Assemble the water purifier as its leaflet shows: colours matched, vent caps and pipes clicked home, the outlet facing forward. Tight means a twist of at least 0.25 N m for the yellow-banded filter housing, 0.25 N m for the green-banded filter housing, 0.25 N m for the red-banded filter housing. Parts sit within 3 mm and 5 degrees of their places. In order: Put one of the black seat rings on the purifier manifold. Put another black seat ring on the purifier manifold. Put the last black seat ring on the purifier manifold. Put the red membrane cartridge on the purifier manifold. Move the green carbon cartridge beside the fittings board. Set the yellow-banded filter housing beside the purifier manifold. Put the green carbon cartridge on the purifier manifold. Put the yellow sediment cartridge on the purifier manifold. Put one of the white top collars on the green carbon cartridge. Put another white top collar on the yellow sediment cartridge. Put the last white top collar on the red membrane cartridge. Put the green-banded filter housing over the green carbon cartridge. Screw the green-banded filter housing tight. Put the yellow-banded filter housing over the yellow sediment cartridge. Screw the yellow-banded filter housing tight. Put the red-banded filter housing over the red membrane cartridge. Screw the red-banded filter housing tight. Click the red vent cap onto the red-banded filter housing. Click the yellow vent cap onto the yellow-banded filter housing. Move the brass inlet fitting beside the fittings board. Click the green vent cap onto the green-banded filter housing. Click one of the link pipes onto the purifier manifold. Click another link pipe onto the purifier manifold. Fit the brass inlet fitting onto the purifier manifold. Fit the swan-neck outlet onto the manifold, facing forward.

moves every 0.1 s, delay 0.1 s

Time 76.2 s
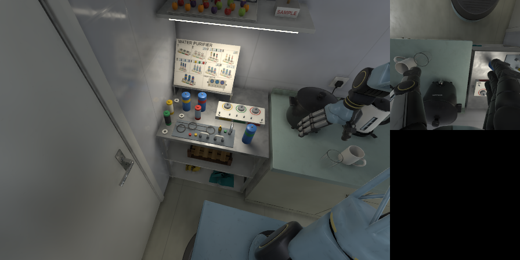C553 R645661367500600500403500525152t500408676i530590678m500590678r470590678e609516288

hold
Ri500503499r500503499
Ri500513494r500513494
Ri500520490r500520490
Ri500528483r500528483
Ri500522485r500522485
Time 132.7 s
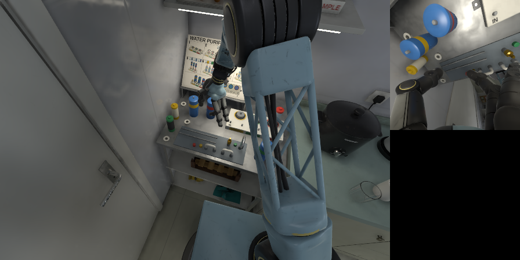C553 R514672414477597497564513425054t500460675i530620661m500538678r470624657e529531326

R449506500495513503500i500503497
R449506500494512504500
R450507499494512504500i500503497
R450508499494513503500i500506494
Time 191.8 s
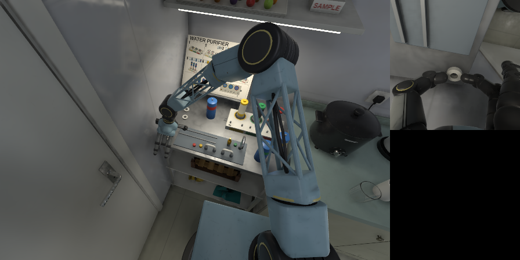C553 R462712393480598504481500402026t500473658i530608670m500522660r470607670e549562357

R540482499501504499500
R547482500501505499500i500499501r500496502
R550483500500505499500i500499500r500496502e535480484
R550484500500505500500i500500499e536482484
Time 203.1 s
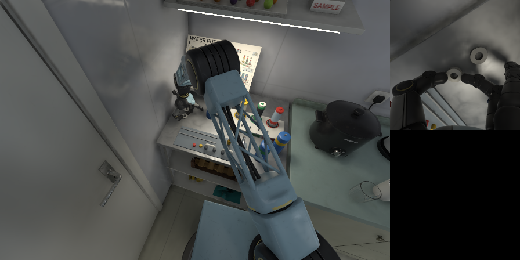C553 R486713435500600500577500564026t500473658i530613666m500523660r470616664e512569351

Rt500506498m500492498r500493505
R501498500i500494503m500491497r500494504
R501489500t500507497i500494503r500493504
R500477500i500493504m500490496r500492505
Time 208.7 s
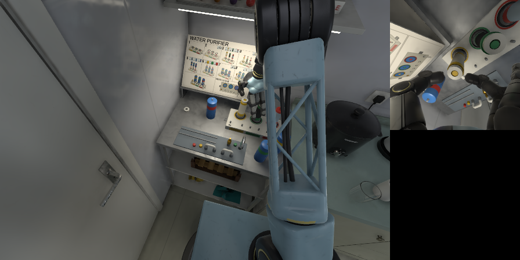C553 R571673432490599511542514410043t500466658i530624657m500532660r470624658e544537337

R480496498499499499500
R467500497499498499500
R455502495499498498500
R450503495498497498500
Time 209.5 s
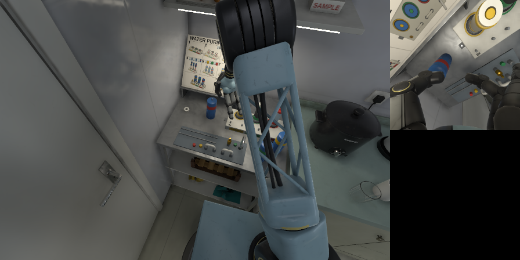C553 R537673430494600507548509413043t500466658i530624657m500532660r470624657e527537332

R449505513498497498500
R450505517498497498500
R452506522498496499500
R454507525499496499500
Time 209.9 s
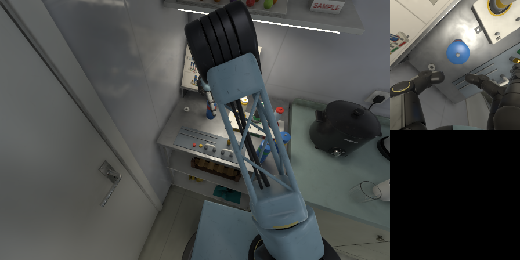C553 R514675436497600503552504415043t500466658i530624657m500532660r470624657e514544334

R457512527499497499500
R459519526499498499500
R465531523499498499500
R474540518500498500500
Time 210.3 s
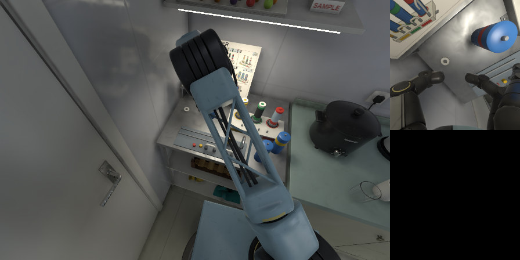C553 R495682447500600500556500417043t500466658i530624657m500532660r470624657e505560342

R483545512
R490547508501499500500
R494541504
R498531501
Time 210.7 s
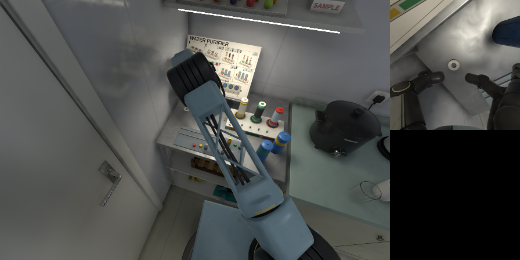C553 R488702452501600499557499418043t500466658i530624657m500532660r470624657e501577349

R501517500
R502507500500500501500
hold
hold
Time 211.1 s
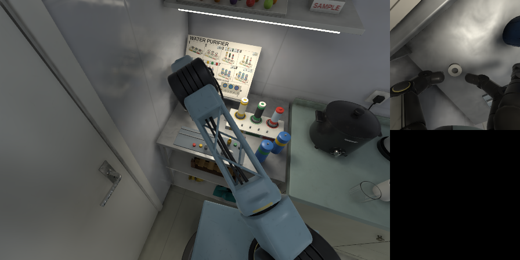C553 R488708452500600499557500418043t500466658i530624657m500532660r470624657e501583352

hold
hold
R499509498
R499517497
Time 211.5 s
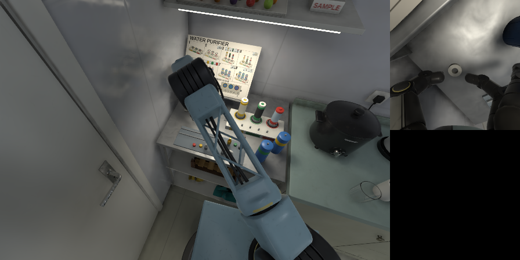C553 R488709452500600500557500418043t500466658i530624657m500532660r470624657e501583352

R499518498
R500513499501500500500
R500507499
hold
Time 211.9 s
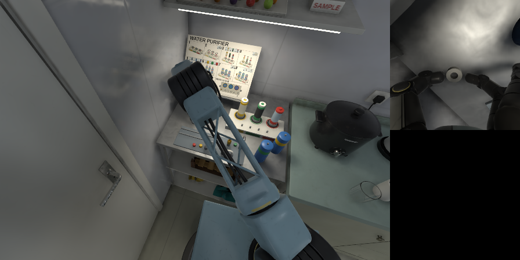C553 R487716451500600500557500418043t500466658i530624657m500532660r470624657e500586353

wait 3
Rt500503500m500498500
Rt500507500m500495500
Rt500510500m500491500
Rt500511500m500489500
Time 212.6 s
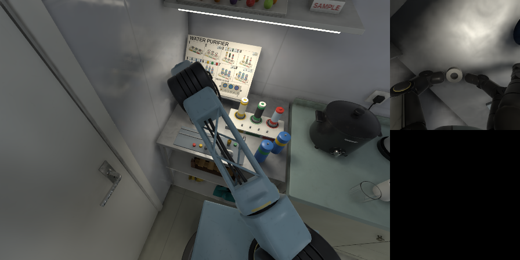C553 R487716451500600500557500418039t500468658i530624657m500530660r470624657e500586353

Rt500510500m500493500
Rt500497499m500498498
Rt500498498i500496503m500494496r500496503
Ri500494505r500493506
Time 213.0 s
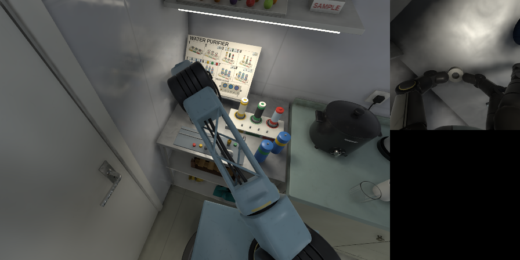C553 R487715451500600500557501418028t500475659i530624657m500526662r470624657e500586353

R500500500t500502498i500493505m500494498r500492506
R500495500i500495504m500496500r500493505
R501491500t500504499i500495504r500493505
R501493500t500504499i500496503m500497499r500495504
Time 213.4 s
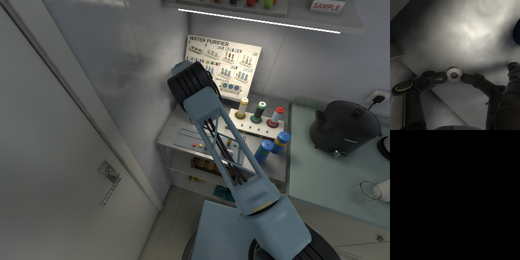C553 R487715451500600500557500418026t500472657i530617662m500521659r470616664e500586352

Rt500505499i500494504m500495498r500495504
Ri500493505m500493498r500493504
R500499500t500505498i500494504m500492497r500493504
Rt500506498i500493504m500491496r500493504
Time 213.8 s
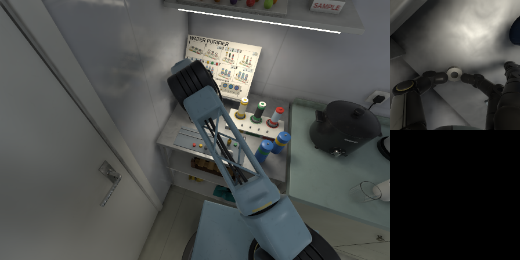C553 R487713451500600500557500418025t500473658i530611667m500522660r470610668e500585352

Rt500507497i500492505m500490495r500493504
R500494500i500492504m500489495r500493504
R501484499i500493504r500493504
R503470497i500493504r500495503
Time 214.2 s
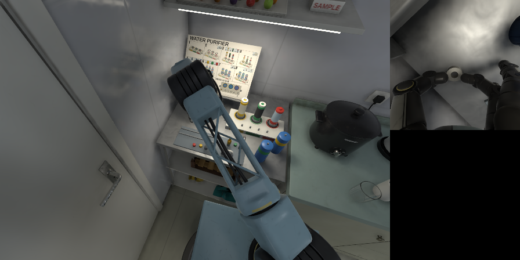C553 R487712451500600500557500418025t500474658i530603672m500522660r470601673e500584352

R507459494
R513454488
R519455482
R525461476
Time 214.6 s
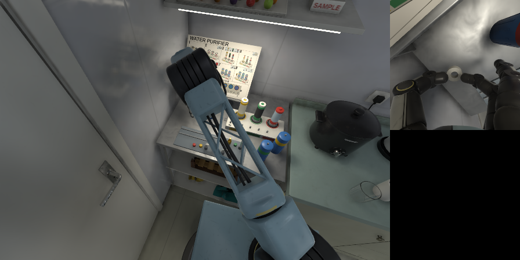C553 R490696448500600501557501418025t500474658i530596676m500522660r470596676e502571347

R531469471498500499500
R535478467
R538485466
R540490464
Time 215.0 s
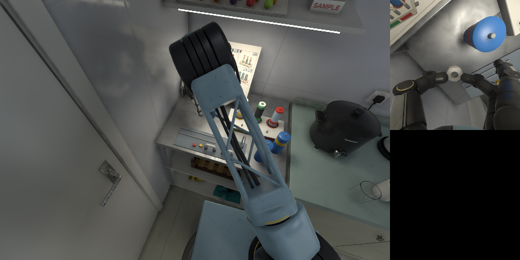C553 R503682436500600500557500418025t500474658i530596676m500522660r470596676e507553337

R540493464
R541494465
R543494468
R545494471498500499500
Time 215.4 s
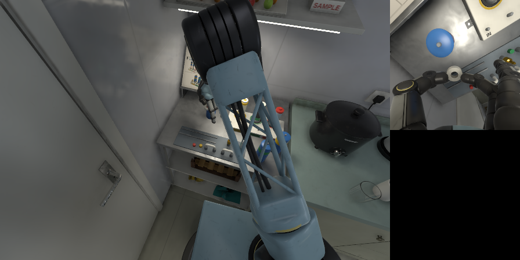C553 R521679421500600500558500418025t500474658i530596676m500522660r470596676e514539329

R546495474
R548495479
R550494483
R552494487
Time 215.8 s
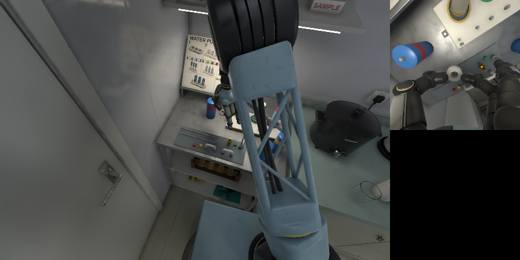C553 R541677410501600499558499418025t500474658i530596676m500522660r470596676e524531325

R553495492498500500500
R553494498
R553495501
R552495504
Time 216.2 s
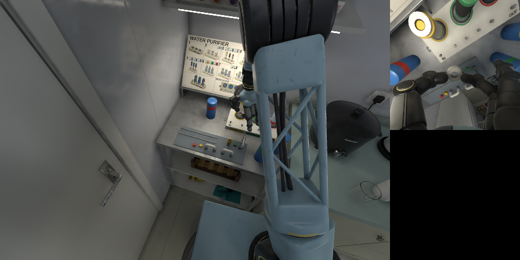C553 R564674406500600498558498418025t500474658i530596676m500522660r470596676e535529326

R552495508
R553495511499501499500
R553495511
R552495511
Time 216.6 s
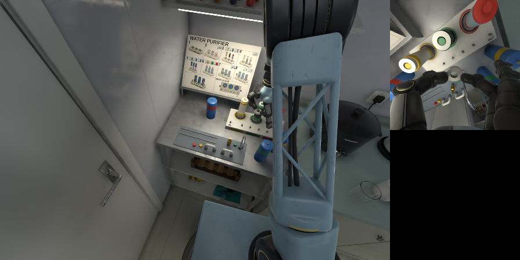C553 R587672410501600497557497418025t500474658i530596676m500522660r470596676e546531331

R551495511
R546496509
R538497508
R527499506500500499500
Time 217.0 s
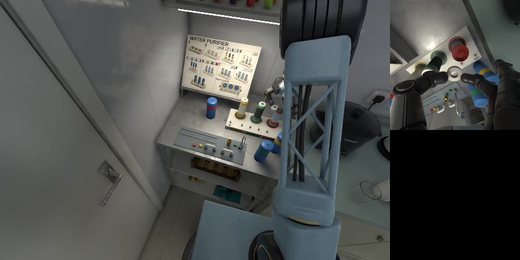C553 R609670414501600496557496418025t500474658i530596676m500522660r470596676e556535337

R515503503
R505505501
hold
hold
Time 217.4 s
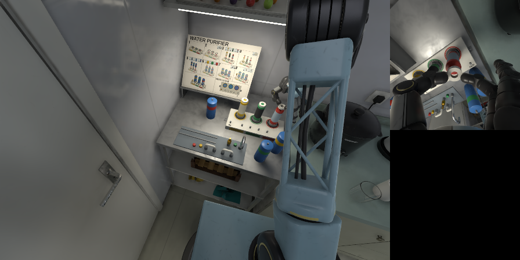C553 R617671416502600496557496418025t500474658i530596676m500522660r470596676e560538339

hold
R501505502
R502510503501500500500
R501511502
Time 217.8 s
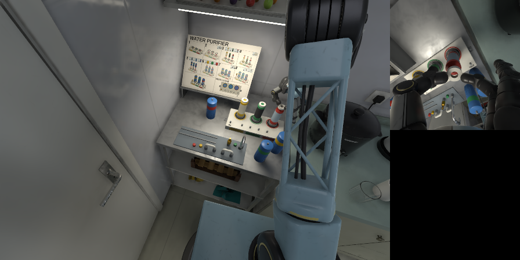C553 R617671416502600496557496418025t500474658i530596676m500522660r470596676e560538340

R500509500
hold
hold
R500501500
